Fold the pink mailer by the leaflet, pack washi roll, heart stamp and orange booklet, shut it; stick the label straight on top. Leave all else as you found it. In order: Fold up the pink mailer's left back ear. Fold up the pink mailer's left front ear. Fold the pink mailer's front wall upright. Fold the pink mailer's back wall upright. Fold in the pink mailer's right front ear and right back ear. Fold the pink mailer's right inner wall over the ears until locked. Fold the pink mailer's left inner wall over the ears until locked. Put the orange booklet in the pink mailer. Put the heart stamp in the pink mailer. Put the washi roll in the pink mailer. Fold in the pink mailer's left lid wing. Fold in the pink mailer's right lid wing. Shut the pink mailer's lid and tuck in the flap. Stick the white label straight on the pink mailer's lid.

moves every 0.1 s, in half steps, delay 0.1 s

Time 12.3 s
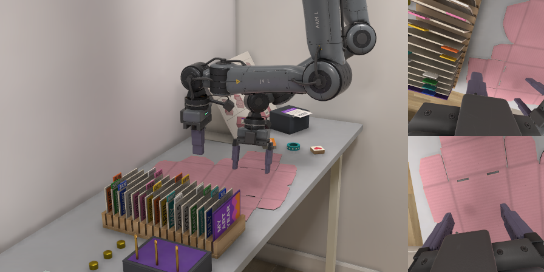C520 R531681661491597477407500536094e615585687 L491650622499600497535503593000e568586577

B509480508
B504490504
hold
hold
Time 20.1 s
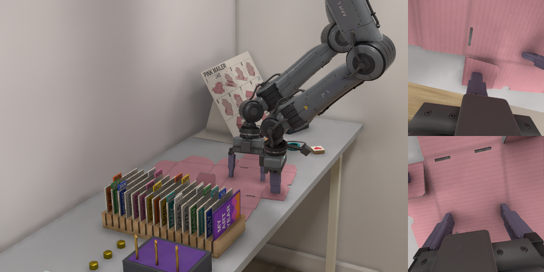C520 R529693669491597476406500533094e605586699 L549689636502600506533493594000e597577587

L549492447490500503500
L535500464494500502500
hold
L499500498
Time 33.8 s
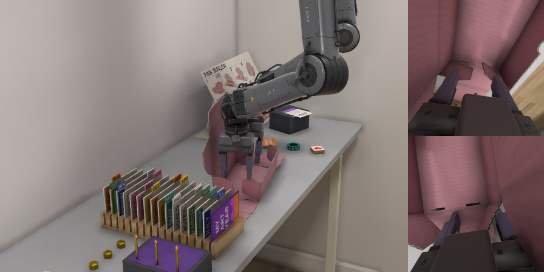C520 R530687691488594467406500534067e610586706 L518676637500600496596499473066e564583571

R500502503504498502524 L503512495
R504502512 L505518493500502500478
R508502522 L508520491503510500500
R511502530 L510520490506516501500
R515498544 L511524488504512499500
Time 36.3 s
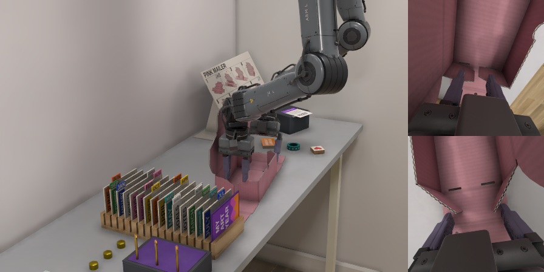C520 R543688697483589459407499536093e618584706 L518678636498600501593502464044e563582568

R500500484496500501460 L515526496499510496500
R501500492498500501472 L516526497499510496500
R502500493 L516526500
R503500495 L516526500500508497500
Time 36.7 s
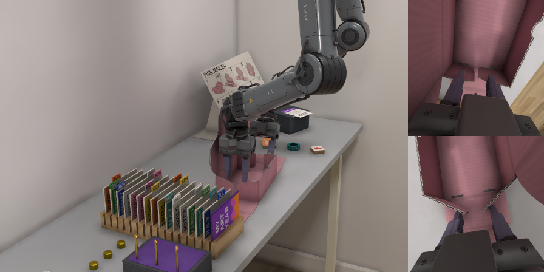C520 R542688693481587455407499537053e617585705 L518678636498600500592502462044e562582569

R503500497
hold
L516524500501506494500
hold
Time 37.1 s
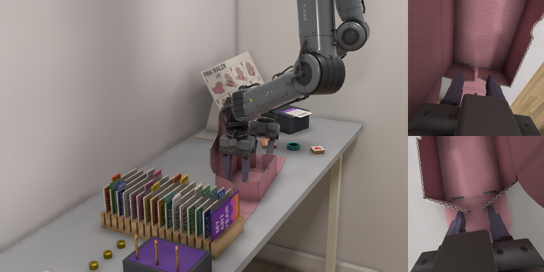C520 R542688692481587455407499537046e617585705 L518678636498600500592502461044e562582568

hold
hold
R503500497502500499500 L516524500502506496506
R502500493503500497500 L514524499
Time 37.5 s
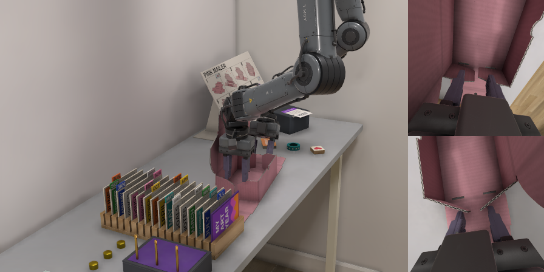C520 R542688692481587455407499537046e617585705 L518678636498600500592502461044e562582569

R500502487506500498500
R496502483509500495500
R490502469513500494500
R484502459516500495514
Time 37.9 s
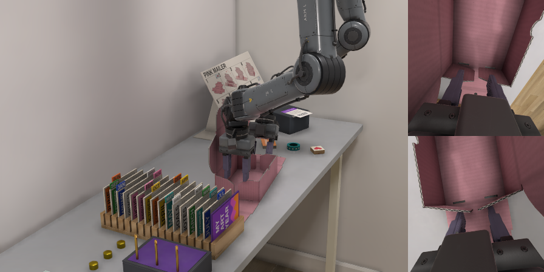C520 R540688689484590460407500537046e618584703 L518677636498600500591501459047e562582569

R484502451518500493500
R482502450519500492540
R482502450519500492539
R486502457516500492500
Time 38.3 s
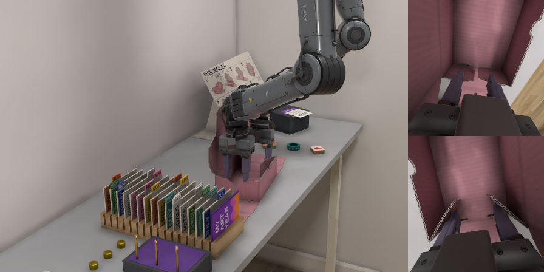C520 R536689678489596473407500537073e617584701 L518677636499600500591501459047e562582569

R493502472512500496500
R498500488506500498500
R503500497
R503500497502500499500
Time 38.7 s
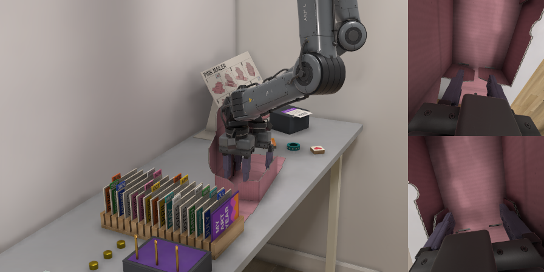C520 R534689673492598480407500537090e613585701 L518677636499600500591501459048e562582569

hold
hold
R512494521506500498490
R520488543510500497490e521498516
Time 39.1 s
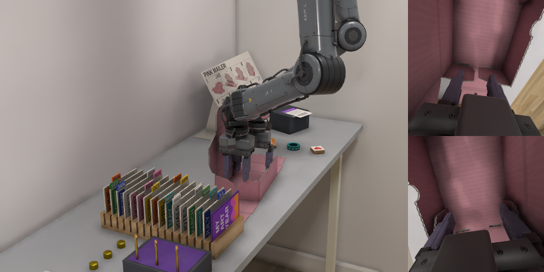C520 R535688674493598483407500537090e613585702 L518677636499600500591501459048e562582569

R528490563513500494474e525498524
R531496570515500493500
R533498572515500493500
R532498567513502494460
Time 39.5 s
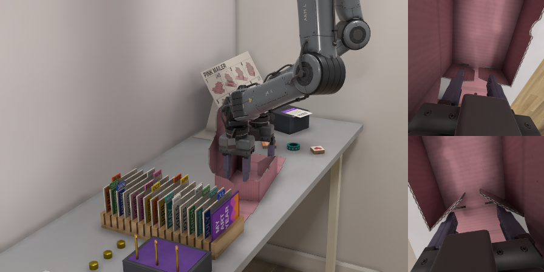C520 R539687687496600492407500537080e617585707 L518677636499600500591501459047e562582569

R528500547509516495460
R526502528503530497460
R525500518502536499460
R525500521503538500464
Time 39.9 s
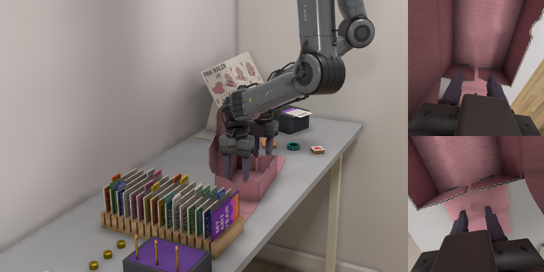C520 R545686696498600497414500551028e621584710 L518677636499600500591501459047e562582569

R521500522503538500500
R517500525502536499500
R516502526502536499500
R514502527502536499500e506494469
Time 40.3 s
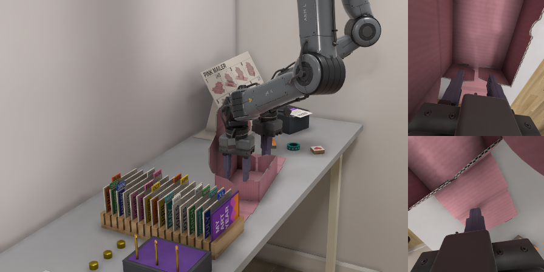C520 R549686702498600499435499576000e626582705 L518677636499600500591501459047e562582569

R514500530502538499500e504494471
R512500531502536499500e501496476
R509500534502536499500e498498478
R510500531502536499500
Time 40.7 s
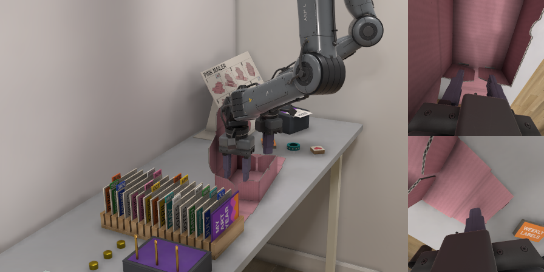C520 R550686708499600500455499589000e626581700 L518677636499600500591501459047e562582569

R511500532503536500500
R512500534503538500500
R511500532502538499500
R510500531502536499500
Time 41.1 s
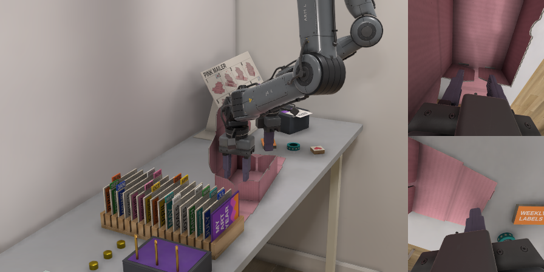C520 R552686714499600502483498599000e625581696 L518677636499600500591501459047e562582569

R511502530502536499500
R510506528502536499500
R508510522502536499500
R507514518502538499500e485502497
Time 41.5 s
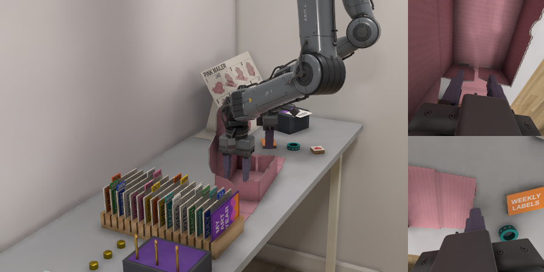C520 R553687721500600503511497599000e622581691 L518677636499600500591501459047e562582569

R506520511502538499500e487504506
R506524508502534499500e489506509
R506516501500520500500e494504505
R504506502
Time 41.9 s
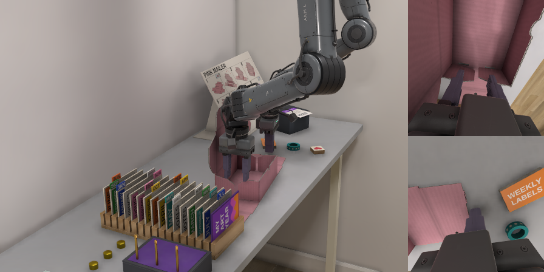C520 R554692722501600503537497593000e618582692 L518677636499600500591501459047e562582569

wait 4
R504500502
R505500503
hold
hold
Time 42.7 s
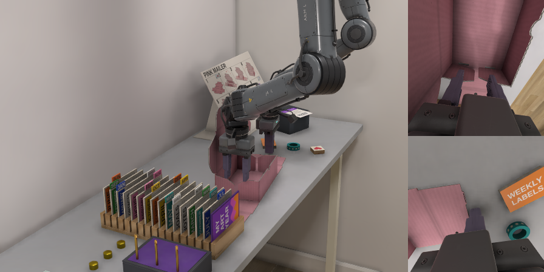C520 R554692722501600503537497593000e618582692 L518677636499600500591501459047e562582569

hold
Re507502512
Re521504535
Re526504551
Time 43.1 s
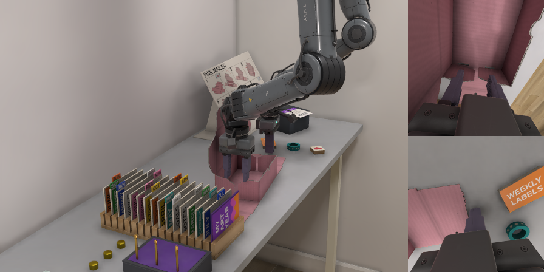C520 R554692723501600503538497593000e619582693 L518677636499600500591501459047e562582569

R504500502e524502555
Re519502554
Re516502554
R503502500e510500551
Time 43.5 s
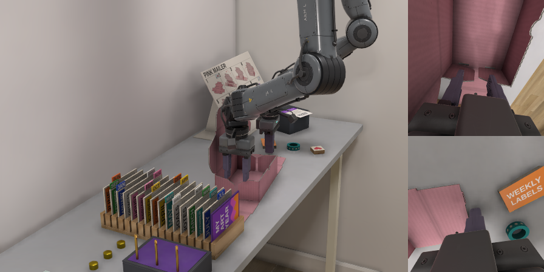C520 R554692723501600503537496593000e624583705 L518677636499600500591501459047e562582569

R503510497500500500500e501500536
R504516492e493502516
R500510484
R496502483
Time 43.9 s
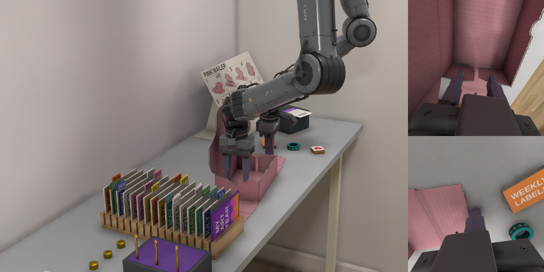C520 R554694721501600504537496593000e624583713 L518677636499600500591501459047e562582569

R497494487496500501500
R497484487490500503500
R496468483481500508500 L513526497
R493454475475500510500
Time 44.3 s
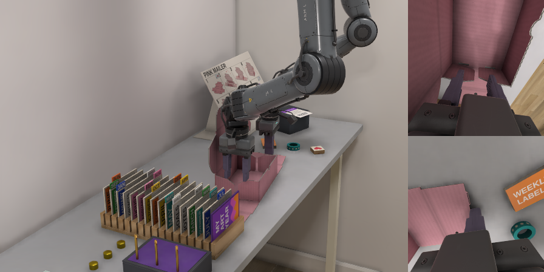C520 R553691720500600499538500592000e625583711 L518677636499600500591501459047e562582569

R488450466473498512500
R483456454476498512500
R479472442484500508500
R477482434491500505500
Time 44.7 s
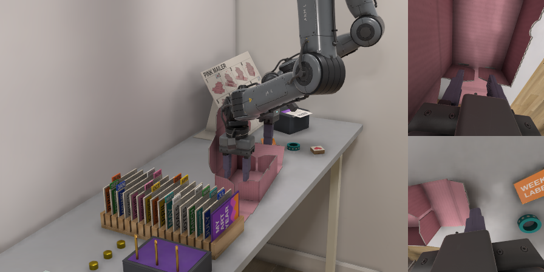C520 R551681714493598483537519591000e628581700 L518677637499600500591501459047e562582569

R478466435
R477448437502500499540
R475448435506500498540
R475458435506500498540
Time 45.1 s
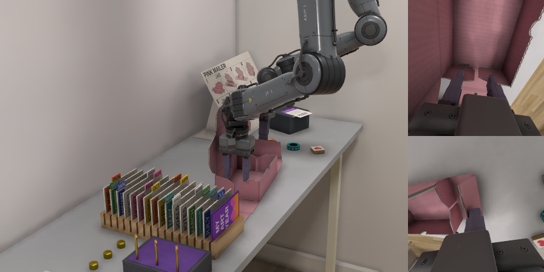C520 R545673699493598482537520591000e629579696 L518677637499600500591501459047e562582569

R477478437503500497540
R480496444500500500540
R485512456500500500540
R489520465500500500528
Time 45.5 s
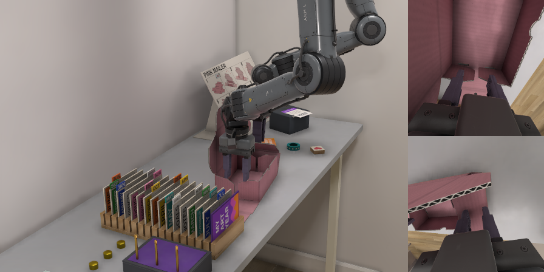C520 R539669685494599484537517591040e627581702 L518677637499600500591501459047e562582569

R496514483
R502504496
hold
hold
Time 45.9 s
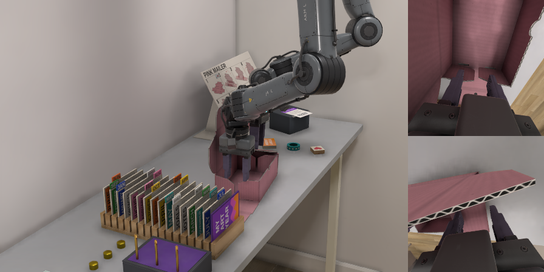C520 R538671683493599484537517591054e625582702 L518677637499600500591501459047e562582569

R499524493
R497546484502500499500
R496552483509500495500
R499550486518500493500
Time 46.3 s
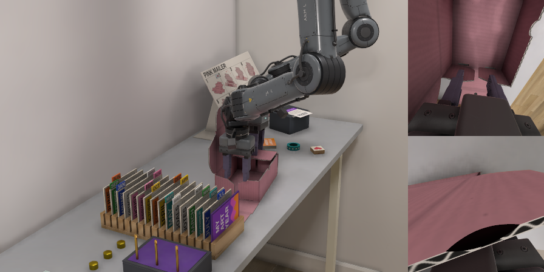C520 R537679680495599487537514592054e620584702 L518677637499600500591501459047e562582569

R501550492521500491500
R502544499521500494460
R499526506517500502460
R499510511512500511460
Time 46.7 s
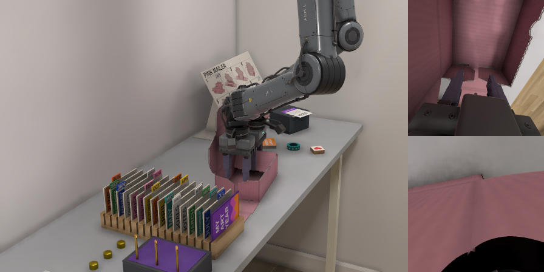C520 R536687679497600501538500593054e610586706 L518677637499600500591501459047e562582569

R497502513510500518500
R496500514511500520500
R494500521515500524490
R487500516516498529473
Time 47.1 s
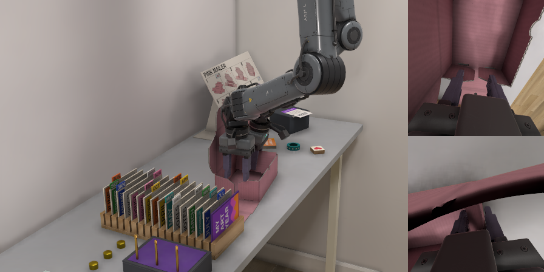C520 R534687682482598510538498593038e612586711 L518677637499600500591501459047e562582569

R492504519517498527500
R491504515514500527500
R491504515515500524500
R493504516515498524500e489502499
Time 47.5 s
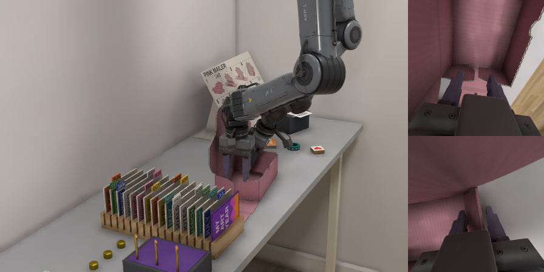C520 R532688685462591520537495593039e612586712 L518677637499600501591501459047e562582569

R491504518515500524500e486502496
R491504520515500521500
R491502508509500514500
R493502504507502505493
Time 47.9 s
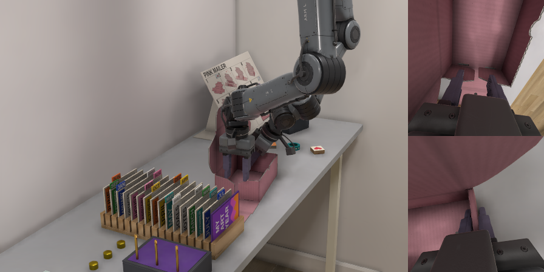C520 R531688687450583524536495593014e611586712 L518677637499600500591501459047e562582569

R493502504507502502493
R493508504507502502497
R494520502
R494532502
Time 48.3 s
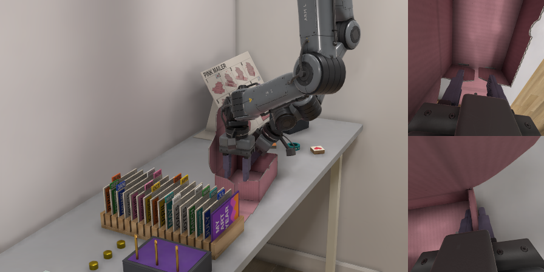C520 R530688687448582525536495593015e611586712 L518677637499600500591501459047e562582569

R495540504
R497536500
R497534500
hold
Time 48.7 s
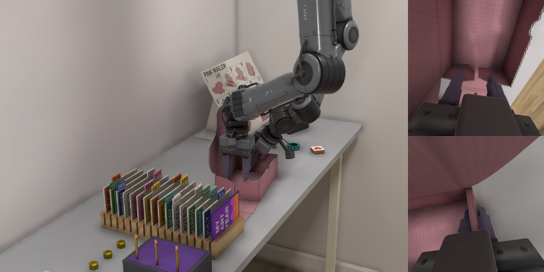C520 R530690687450583525537495593015e609586710 L518677637499600500591501459047e562582569

hold
R494520502 L512502493500494497505
R494514502 L514482489500490497500
R493504504505498503500 L515476483
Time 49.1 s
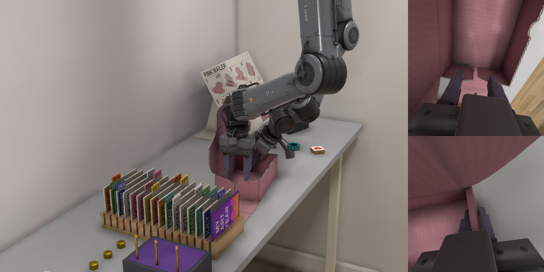C520 R530690687450583525537495593015e609587711 L521676635500600500593500462050e565582568

R495498507 L506476485503496500460
R503496523 L507490487500482500460
R517500540 L504500489500468500460
R522502552 L503502495500464500460
